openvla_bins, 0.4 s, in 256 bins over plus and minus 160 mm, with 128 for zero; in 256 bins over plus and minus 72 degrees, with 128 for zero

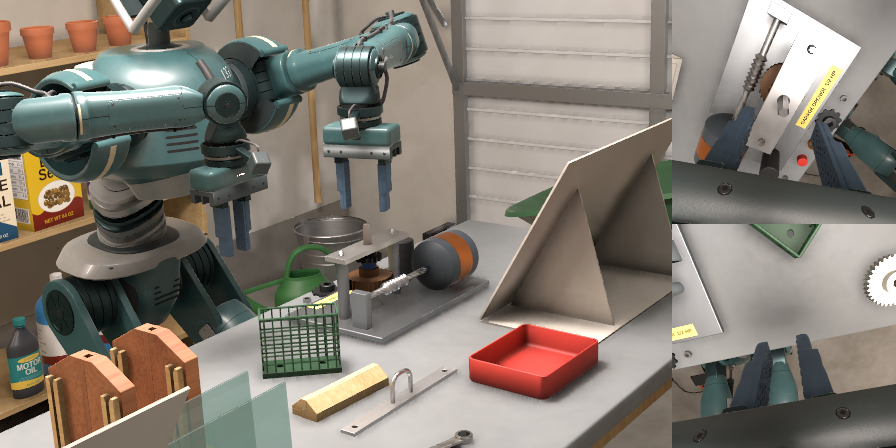R -146 30 1612, 7 96 27, -63 25 -74, 24. L 45 -34 1728, 6 96 28, -90 -7 42, 54. Base. Camera 625, -6 -96 -27

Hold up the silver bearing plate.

128 128 128 128 128 128 56 129 149 134 129 145 133 126 128 128 128
